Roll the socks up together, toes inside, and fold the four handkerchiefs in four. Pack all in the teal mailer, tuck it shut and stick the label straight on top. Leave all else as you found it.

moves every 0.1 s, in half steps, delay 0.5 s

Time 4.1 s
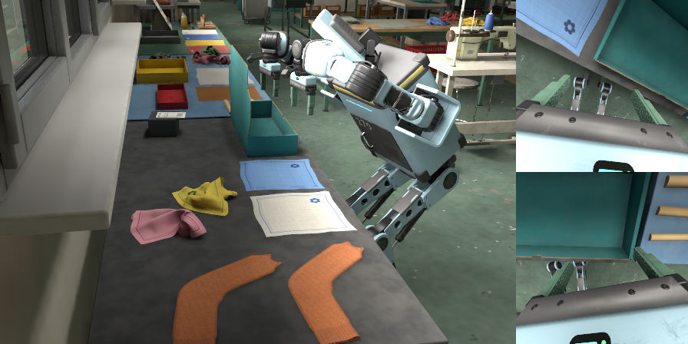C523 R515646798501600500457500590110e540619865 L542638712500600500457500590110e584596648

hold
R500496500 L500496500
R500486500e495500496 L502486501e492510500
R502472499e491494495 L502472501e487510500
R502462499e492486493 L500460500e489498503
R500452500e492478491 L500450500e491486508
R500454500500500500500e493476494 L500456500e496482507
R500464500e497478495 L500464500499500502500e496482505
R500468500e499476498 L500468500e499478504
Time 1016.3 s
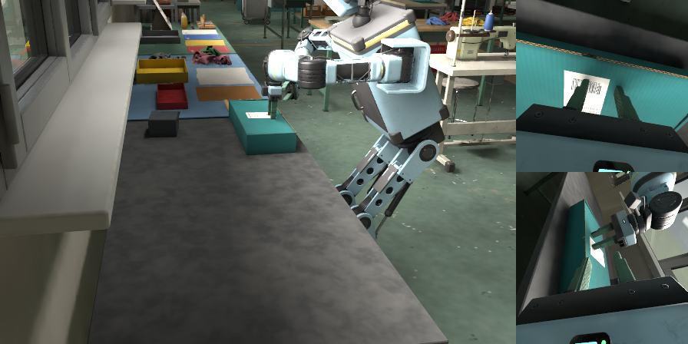C523 R530645794467510406480402497040e565607913 L516659757497600500518501402052e547599686

hold
hold
hold
hold
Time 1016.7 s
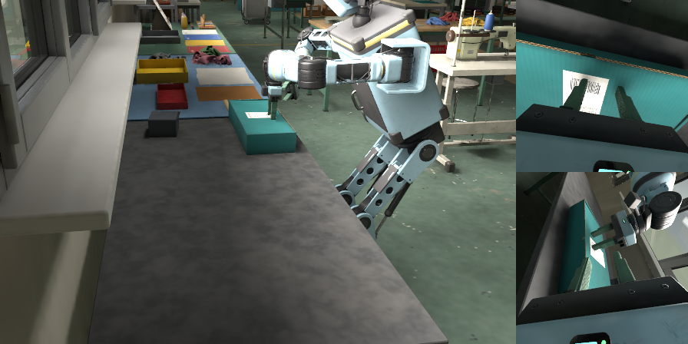C523 R530645794467510406480402497040e565607913 L516659757497600500518501402052e547599686

hold
L499492504498500499493
L495486509496500501485
L491488518
L489496524500500500492
L488498526
L488500526500500500492
L488500526
L489502524
L494508515
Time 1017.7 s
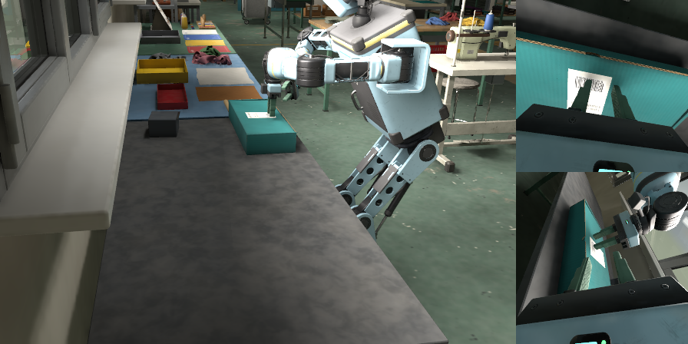C523 R530645794467510406480402497040e565607913 L515657760496600498518499402031e545598690

L496514505
hold
hold
hold
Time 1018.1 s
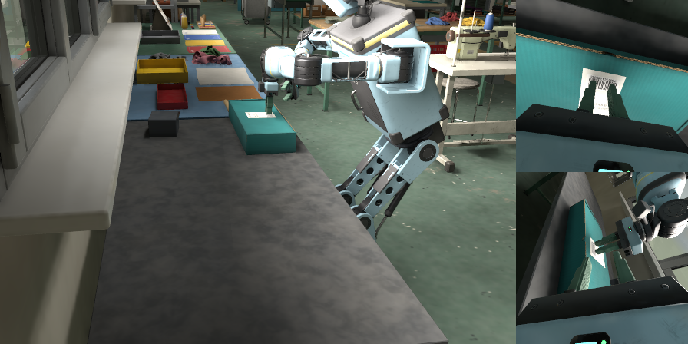C523 R530645794467510406480402497040e565607913 L512657765497600498518499402022e544598696

L500502500
L500506500
L500510500
L500512500
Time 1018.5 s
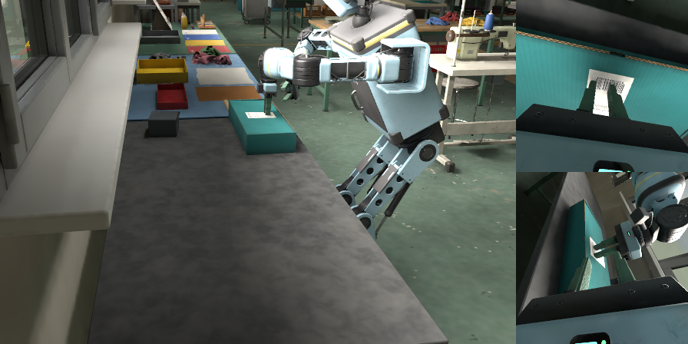C523 R530645794467510406480402497040e565607913 L512659767497600499518499402022e544600697

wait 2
L501510496
L502510492
L504510487
L503510482
L503510482
L503510482
L503510482
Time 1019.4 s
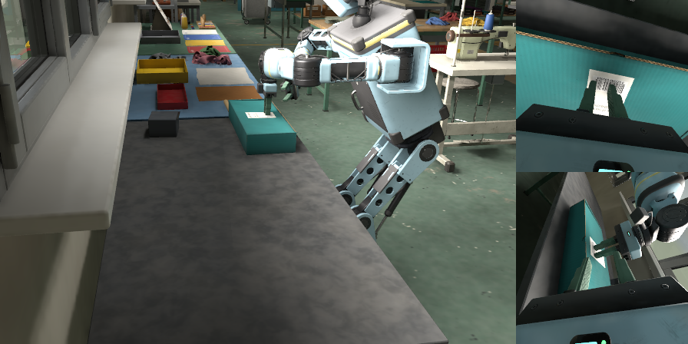C523 R530645795467510406480402497040e565607913 L512659767496600499518500402022e544600696

L503510482
L501512482
L501512482
L503510482
